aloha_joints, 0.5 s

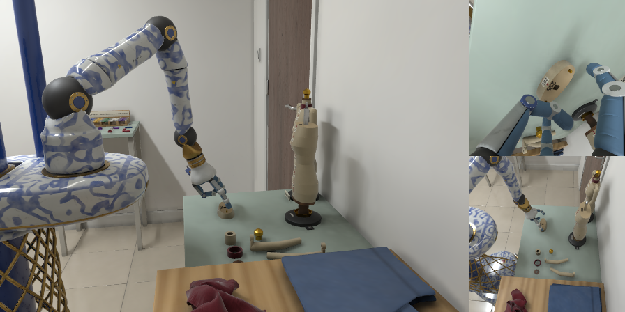R joints -42 55 0 118 59 -17 -18, 428 252 42, 36 0 -93, 93 0 36, 104, tips 0 27 99, 66 38 146, -67 38 146. Torso joints 590. Base. Camera 331 -967 533, 13 96 -26, 99 -14 -2
[-0.735, 0.962, 0.003, 2.052, 1.027, -0.290, -0.309, 0.73, 0.000, 0.027, 0.099, 0.066, 0.038, 0.146, -0.067, 0.038, 0.146, 0.590, 0.000, 0.000, 0.000]

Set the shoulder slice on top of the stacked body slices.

[-0.718, 0.996, 0.019, 2.033, 1.004, -0.300, -0.295, 0.74, 0.000, 0.028, 0.101, 0.066, 0.038, 0.146, -0.067, 0.038, 0.146, 0.590, 0.000, 0.000, 0.000]
